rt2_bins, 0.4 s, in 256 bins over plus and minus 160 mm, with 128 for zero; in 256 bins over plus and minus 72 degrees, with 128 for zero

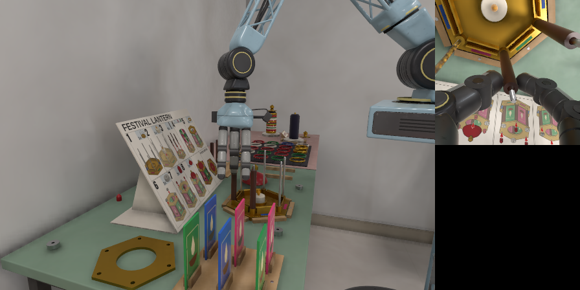R 484 366 130, -4 8 -100, -50 86 9, 13, tips 0 -17 176, 30 95 176, 0 19 178, -30 99 175. Camera 88 1027 357, 55 -81 -21, -82 -57 0

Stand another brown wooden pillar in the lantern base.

0 128 127 158 128 128 128 204 128 118 128 128 140 121 128 136 128 128 139 121
